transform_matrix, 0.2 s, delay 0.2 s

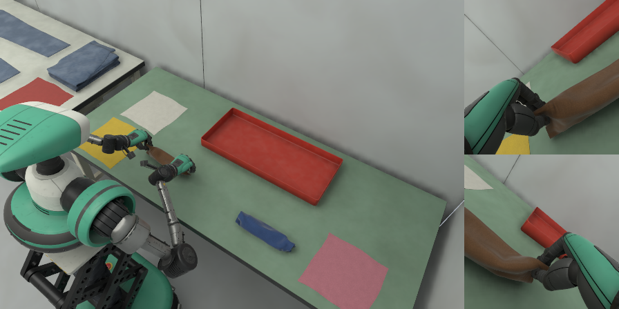R 487 -113 70, 38 1 -93, 93 5 38, 0, tips 19 39 124, 22 53 127, 8 49 125, -12 47 122, -28 49 109. L 486 104 70, 36 -4 -93, -93 8 -36, 0, tips 15 -39 124, 22 -53 126, 5 -49 125, -12 -47 122, -28 -49 110. Base. Camera -198 -805 1274, 55 36 -76, 58 -82 3
right matrix: -0.049 0.925 0.377 0.487 0.999 0.048 0.014 -0.113 -0.005 0.377 -0.926 0.070; gripper: 0.000; thumb: 0.019 0.039 0.124; index: 0.022 0.053 0.127; middle: 0.008 0.049 0.125; ring: -0.012 0.047 0.122; little: -0.028 0.049 0.109
left matrix: -0.088 -0.928 0.362 0.486 -0.996 0.077 -0.044 0.104 0.013 -0.364 -0.931 0.070; gripper: 0.000; thumb: 0.015 -0.039 0.124; index: 0.022 -0.053 0.126; middle: 0.005 -0.049 0.125; ring: -0.012 -0.047 0.122; little: -0.028 -0.049 0.110
base: 0.000 0.000 0.000

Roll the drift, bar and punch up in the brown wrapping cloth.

right matrix: -0.050 0.940 0.338 0.470 0.999 0.048 0.014 -0.112 -0.003 0.338 -0.941 0.056; thumb: 0.021 0.078 0.102; index: 0.018 0.028 0.114; middle: 0.005 0.039 0.120; little: -0.028 0.050 0.109
left matrix: -0.087 -0.940 0.330 0.469 -0.996 0.078 -0.039 0.105 0.011 -0.332 -0.943 0.056; thumb: 0.020 -0.078 0.103; index: 0.019 -0.027 0.114; middle: 0.005 -0.039 0.119
